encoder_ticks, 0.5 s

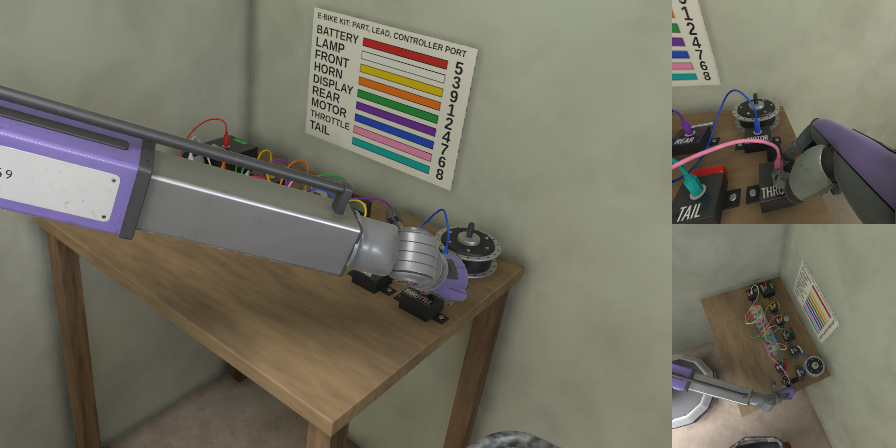R joints 30 73 247 51 -45 -24, 808 -266 53, 23 54 -81, 93 -37 2, 0, tips 17 41 121, 16 62 122, 7 33 70, -8 28 64, -17 31 56. Torso joints 697. Base. Camera 37 -824 663, 61 63 -48, 75 -66 9
2387,2879,247,2628,1533,1777,0,17,41,121,16,62,122,7,33,70,-8,28,64,-17,31,56,697,0,0,2048

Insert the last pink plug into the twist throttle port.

2385,2881,249,2621,1530,1784,0,17,38,121,16,64,122,7,33,70,-8,28,65,-17,31,57,697,0,0,2048
